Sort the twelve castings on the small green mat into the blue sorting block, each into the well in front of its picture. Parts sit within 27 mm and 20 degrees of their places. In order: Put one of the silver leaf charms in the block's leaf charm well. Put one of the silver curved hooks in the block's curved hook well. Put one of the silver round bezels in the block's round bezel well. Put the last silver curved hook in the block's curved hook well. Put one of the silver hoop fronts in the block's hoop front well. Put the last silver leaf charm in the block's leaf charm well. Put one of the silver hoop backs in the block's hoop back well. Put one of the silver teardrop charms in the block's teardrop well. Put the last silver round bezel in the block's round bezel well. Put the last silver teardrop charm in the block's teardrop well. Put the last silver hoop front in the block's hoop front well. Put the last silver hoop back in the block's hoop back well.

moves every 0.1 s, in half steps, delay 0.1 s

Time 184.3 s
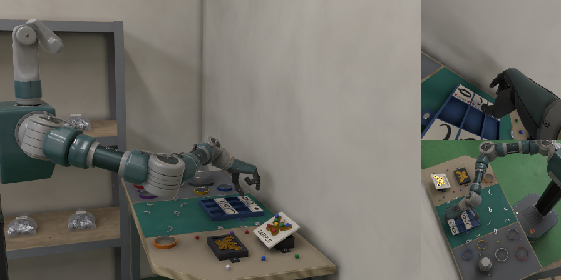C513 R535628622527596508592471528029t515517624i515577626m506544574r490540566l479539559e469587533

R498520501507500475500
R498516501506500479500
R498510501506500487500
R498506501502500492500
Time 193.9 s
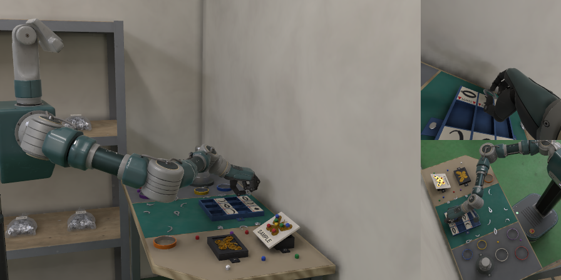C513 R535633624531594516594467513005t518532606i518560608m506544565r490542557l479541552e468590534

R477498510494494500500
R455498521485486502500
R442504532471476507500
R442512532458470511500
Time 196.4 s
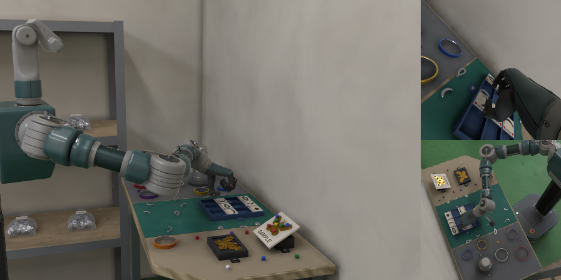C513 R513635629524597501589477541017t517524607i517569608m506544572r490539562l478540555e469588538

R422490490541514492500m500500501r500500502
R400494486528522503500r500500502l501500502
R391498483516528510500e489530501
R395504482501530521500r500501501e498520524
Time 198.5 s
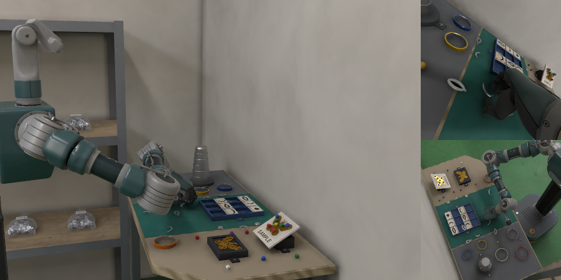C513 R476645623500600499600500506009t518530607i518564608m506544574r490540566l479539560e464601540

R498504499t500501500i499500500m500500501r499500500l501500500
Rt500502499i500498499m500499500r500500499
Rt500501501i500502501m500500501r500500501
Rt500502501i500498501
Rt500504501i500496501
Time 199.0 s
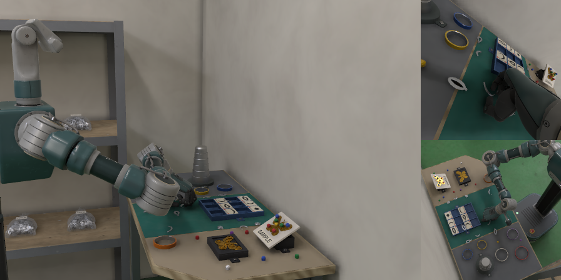C513 R476646622500600499600500506007t518531606i518562607m506543574r490540566l479539559e464602539

R498500501t500505500
Ri501495500
Ri501495500
Rt500502500i501495500
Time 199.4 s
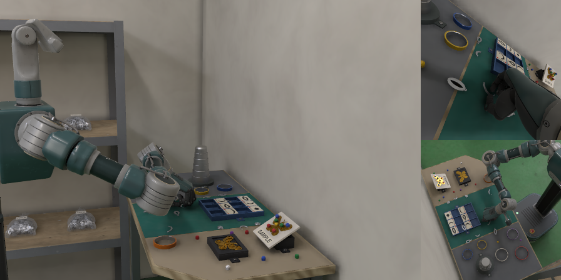C513 R476646622500600499600500506000t518536606i519557608m506544574r490540566l479539560e464602539

Ri500495500
Rt500502500i500496500
Rt500503500i500497500
Rt500504500
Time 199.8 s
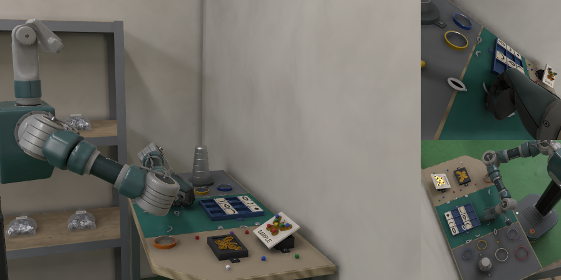C513 R476646622500600499600500506000t518537606i519553608m506544574r490540566l479539560e464602539

R496500501t500500499i500499499
R496492501t500501498i500497498m500500498r500500498l500501498
R498482501502500499500m500500497r500500497l500500498
R500472500511500489500t500502499m500500497r500500497l500500497
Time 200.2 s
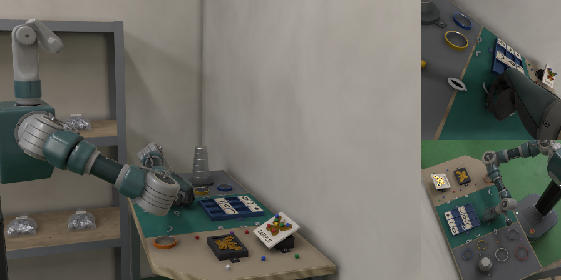C513 R476645623500600499600500506000t518538606i519552608m506544573r490540565l479539559e464602539

R501468496521500477500m500500497r500500497l500500498e501492471
R502468492527500470500m500500497l500501498
R506468491527500470500r500501498
R503480495518500480500
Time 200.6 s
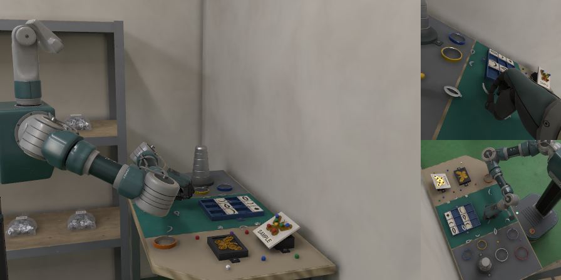C513 R477638622516598514598483505000t518538606i519552608m507544569r490540562l479540556e464600535

hold
hold
hold
hold
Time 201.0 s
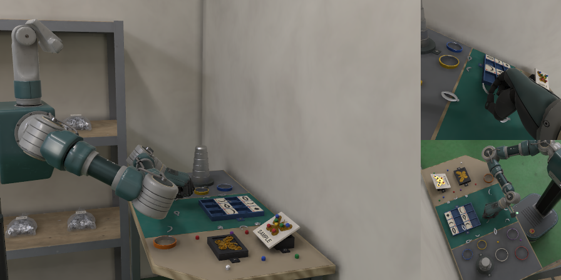C513 R478637622522596519597477504000t518538606i519552608m507544569r490541561l479540555e463601531

hold
R498500499
R500500500
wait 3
R514488487499494498500
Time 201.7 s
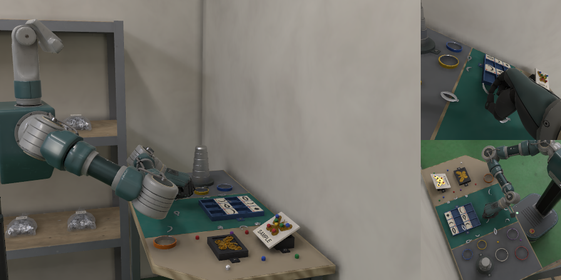C513 R478637622522596519597477504000t518538606i519552608m507544569r490541561l479540555e463601531

R532480471498486493500
R556480455494474484500
R566488445489464478500e486452399
R574494439485456479500e479442393
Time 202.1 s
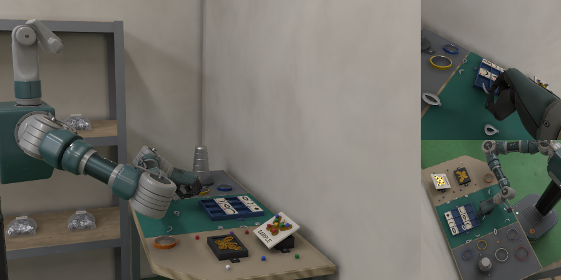C513 R487634615526595519594471517000t518538606i519552608m507544569r490541561l479540555e463597522

R574498439479454484500e476440405
R566504447468460496500
R555506459457468507500
R543508470452478516500
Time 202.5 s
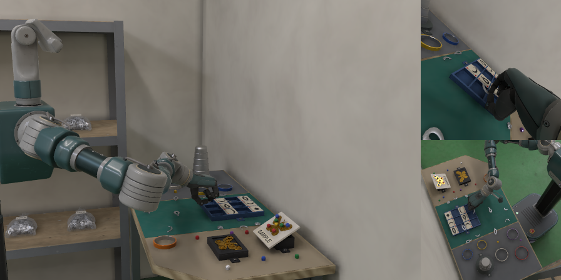C513 R502634603528595510582471549000t518538606i519552608m507544569r490541561l479540555e459585504

R535510476451484520500
R524516480462490517500
R516522486476492512500
R506526491
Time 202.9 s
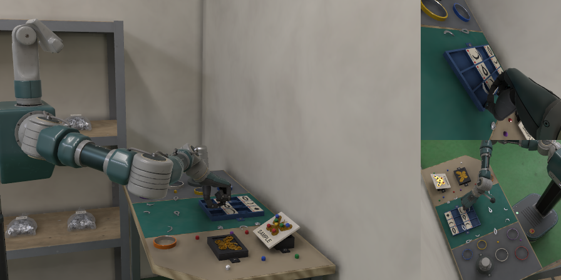C513 R508637598517597485579495562000t518538606i519552608m507544569r490541561l479540555e463580509

R501524498496498501500
R496518499
hold
hold
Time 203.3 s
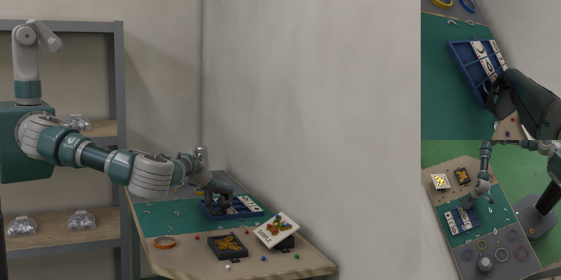C513 R509642596515597481577501563000t518538606i519552608m507544569r490541561l479540555e463581510

hold
Rt500501500i500499500
R498498501500502500500t500501500i500499500
Rt500499500i500501500
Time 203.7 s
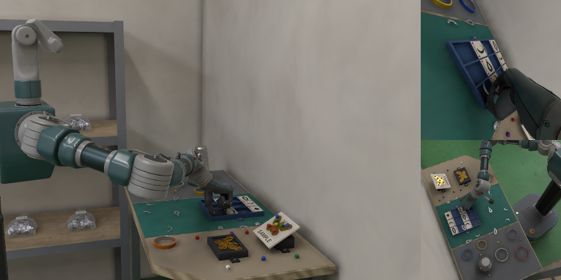C513 R509642596515597481577500563000t518538606i519552608m507544569r490541561l479540555e463581510

R498496501501502498500t500498500i500502500
R499486498502502499500t500497500i500503500
R496476491505504497500t500493501i499508500m500500502r500500502l500500501
R497472474519508493500t499490499i498513500l500499502
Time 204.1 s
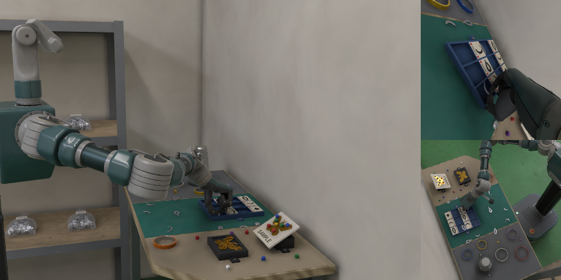C513 R509640596515597481579499562000t518535606i519555608m507544569r490541561l479540555e463581510

R496476460534514488500t499491500i498513500m500500502r500499503l500499503
R495484443538522489500t500494501m500500502r500500502
R494490436530528496500t500497500m500500503r500500502l500500502
R497500441514528516500e473484460
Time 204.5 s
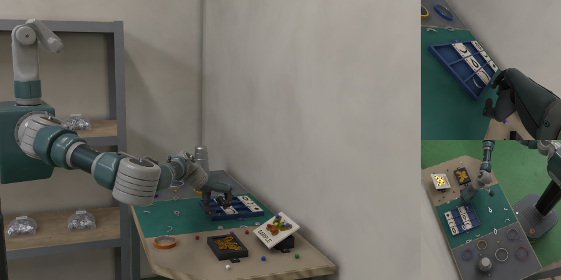C513 R509636587521598500585482550016t517525607i517569608m507544572r490541565l478539558e457580498

R499508450501524533500e492476483
R499516465496518532500m500500501r500500501e501488498
R497520474496514522500l501500500e499500498
R495520486e500500500
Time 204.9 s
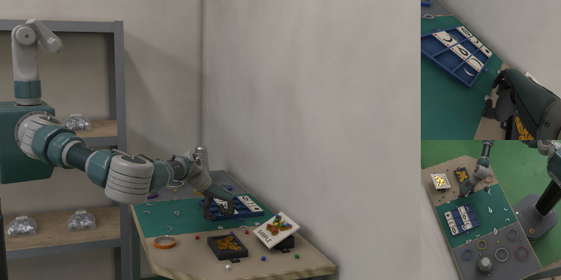C513 R508638578503600500593497535017t517525606i517569608m507544574r490541566l478539559e454577492

R497514495499502504500e500502500
hold
hold
hold
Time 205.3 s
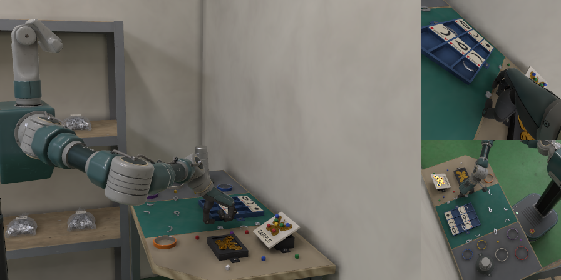C513 R508641577500600500594500534017t517525606i517569608m507544574r490541566l479539559e454577493

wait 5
R501508502500502500500
R503518505
R503524505500502500500
R499520502
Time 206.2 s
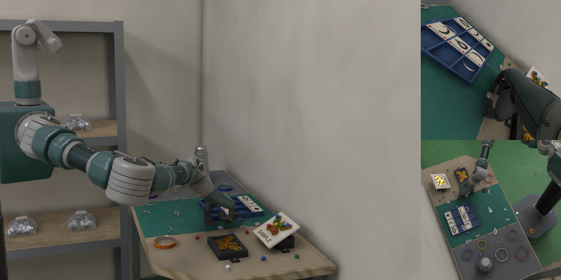C513 R509643577500600500594501533017t517525606i517569608m507544574r490541566l479539559e454578493

R498512499
hold
hold
Rt501505500i501495500
hold
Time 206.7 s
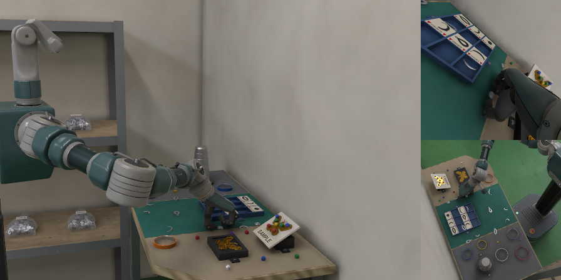C513 R509646577500600500595500533017t517525606i517569607m507544574r490541566l479539559e454579494

hold
Rt500502500i500495500
hold
Rt499502500i500496500
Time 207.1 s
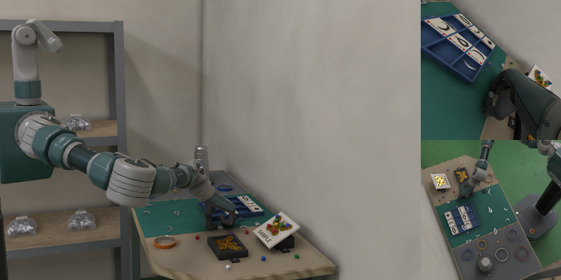C513 R509646577500600500595500532010t518529606i518564607m507544574r490541566l479539559e454579494

Rt500503500i501496500
Rt500503500i500496500
Rt500503500i500496500
Rt500499500i500500501
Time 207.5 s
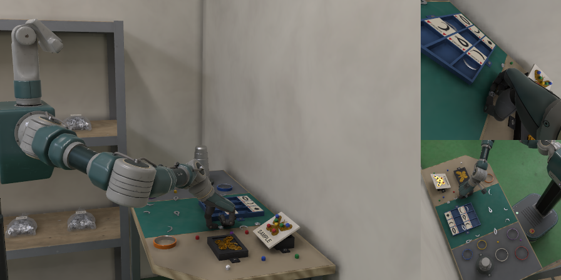C513 R509646577500600500595500532004t517532606i518559607m507544574r490541566l479539559e454579494

Rt500501499i500498499m500500499r500500499
Rt501503498i501497498m500500497r500500497l500500497
R498494501
R498484501i501496498m500500497r500500497
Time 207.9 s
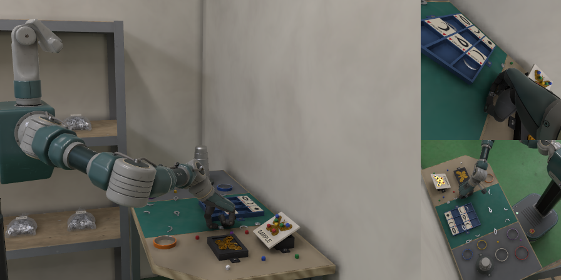C513 R509646577500600500595500532004t518533606i518559608m507544573r490541565l479539559e454579494

R498474501503500490500t500503499m500500497r500500497l501501498
R499468502506500477500m500500497l501501498
R498468506510500463500m500500497r500500497l500501498
R502466509511500457500
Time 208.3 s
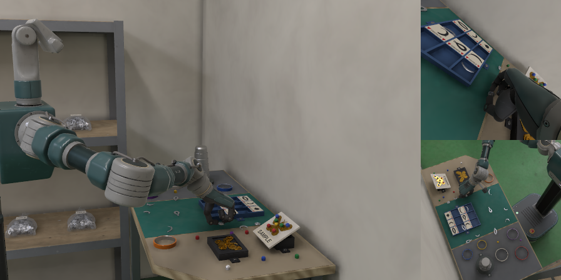C513 R509642577504600501595496532003t518533607i519559607m507544569r490541562l479540556e453579492

R501474511509500465500m500500497r499501497l500500498
R502486509
R499496504502500494500
hold
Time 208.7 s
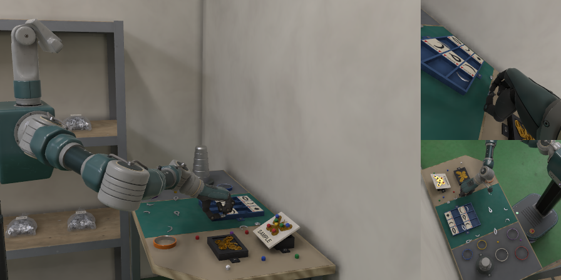C513 R511636579529596507590471531003t518533607i519558607m507544565r490541558l479540553e451580490

hold
hold
R511488520502500499500
R527478545503498495500
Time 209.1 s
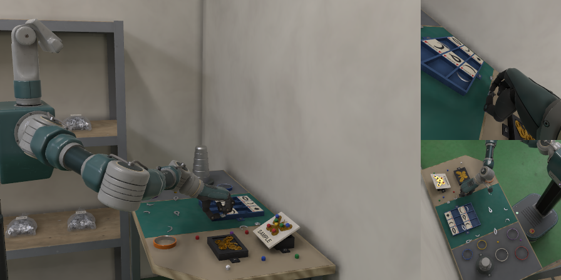C513 R511636579529595508590470531003t518533607i519558607m507544565r490541558l479540553e451580490

R548480575506496491500e540514558
R560492593508496492500e546520575
R562500595503496505500e549516588
R556506585495498519500e547506593
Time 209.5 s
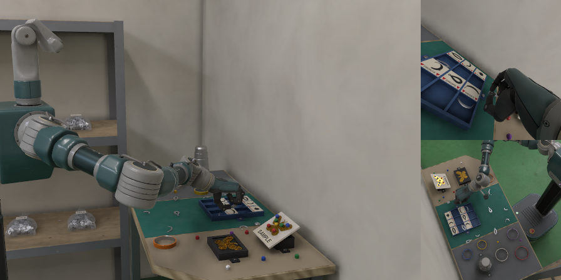C513 R522634595533594513588465532003t518533607i519558607m507544565r490541558l479540553e458583500

R545508566486498536500
R531512548482498545500
R518516532484498537500t499504498i500496499m500501499r500501499l500501499
R508524523489500524500
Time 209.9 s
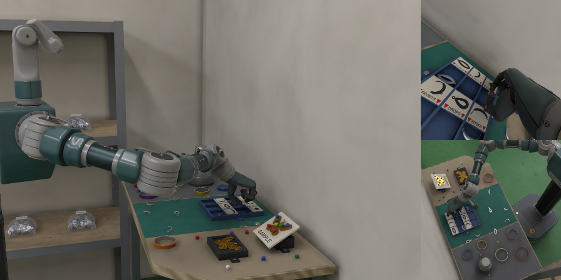C513 R530636607507600504593492535003t518533607i519558607m507544565r490541558l479540553e467582519

R501524511495500511500
R499516504
R498508499
R498502499
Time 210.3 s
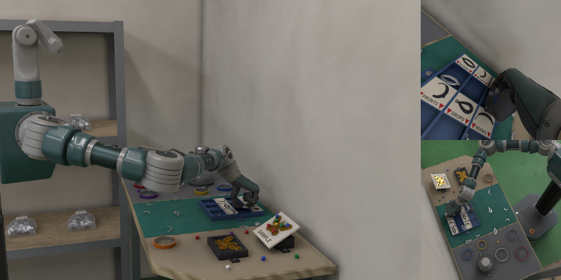C513 R531641609500600500593500536004t517533607i518559608m507545564r490542557l478541552e469582527

hold
hold
R496498499500502500500t500502499i500498499
R496498499500504500500t500499500i500499500
Ri500501500
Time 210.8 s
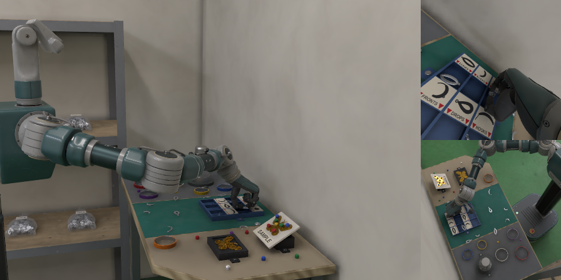C513 R531641609500600500594500535004t517533607i518559608m507545564r490542557l478541552e469582527

R498496501t500498500i500502500
R492486498501502498500t500497500i500503500
R485476494502504494500t500494500i499507499m500499503r500500502l500499502
R473474485508508479500t500493500i499509499m500500506l501498503
